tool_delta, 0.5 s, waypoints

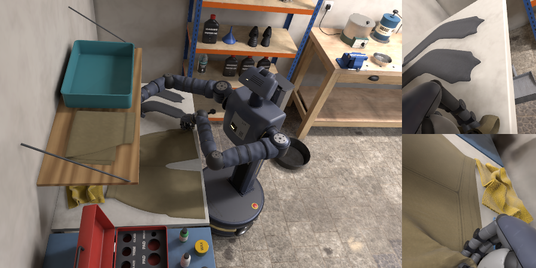R -262 1389 1163, -2 100 -7, -27 -7 -96, 2, tips 16 40 123, 21 57 125, 4 58 124, -13 54 122, -28 56 109. L 111 1388 1325, 0 100 0, 59 0 -81, 0, tips 14 -37 124, 21 -51 126, 8 -51 125, -13 -47 122, -28 -49 109. Base. Camera 2204, 10 73 68, 99 -13 0

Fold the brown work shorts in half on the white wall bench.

R500500501502495500498t502518492i500489496m500495498r500499500l501499500 L499501495500500500501t507460478i498523488m497511494r500500500l500499500 B500500500
